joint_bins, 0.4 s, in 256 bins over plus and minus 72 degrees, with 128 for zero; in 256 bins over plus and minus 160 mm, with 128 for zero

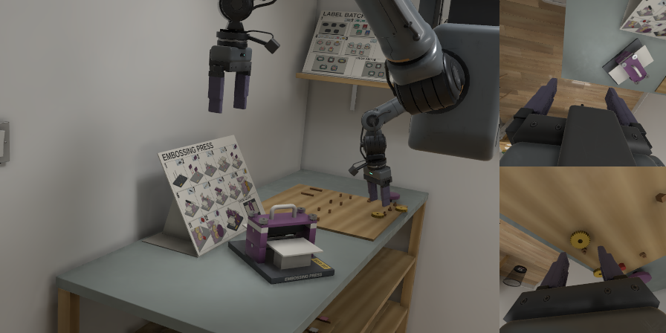R joints 87 80 -124 100 -67 -15 -124, 297 -558 920, -15 -21 -97, 82 -58 0, 56. L joints -23 139 34 113 -70 40 145, 432 315 1300, 0 0 -100, 0 -100 0, 94. Torso joints 624. Base. Camera -181 1391 1459, 44 -87 -23, -88 -47 8

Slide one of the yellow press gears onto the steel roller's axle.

124 125 127 126 133 128 128 151 128 128 128 128 128 128 128 255 128 128 128 128
